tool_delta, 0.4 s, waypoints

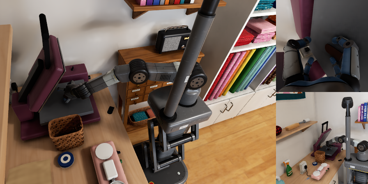R -314 791 726, -58 64 51, -13 54 -83, 74, tips 0 -45 123, 42 0 123, 0 43 123, -44 0 123. Camera 925, 8 71 70, 99 -12 0

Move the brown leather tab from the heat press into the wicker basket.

R503500500501501500495t500506500i496500501m500495500r506500500
